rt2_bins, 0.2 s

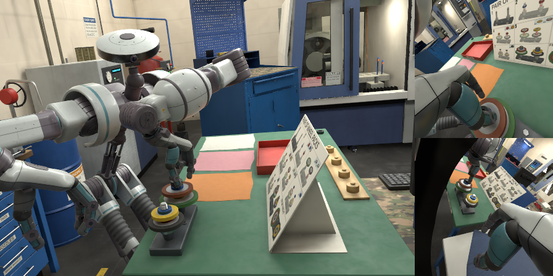R 586 -657 223, 0 -1 -100, 32 95 -1, 58, tips 21 18 154, 30 97 155, 6 97 155. L 517 -205 143, 0 -1 -100, -7 -100 1, 25, tips 32 -27 153, 22 -90 154, 8 -54 93. Base. Camera 1184 -946 546, -57 77 -28, 82 57 -11

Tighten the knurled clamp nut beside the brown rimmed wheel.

0 128 128 128 128 128 128 129 128 128 128 128 128 128 128 128 128 132 127 128 128 129 130 236 131 130 129 128 129 128 128 128 128 128 128 128
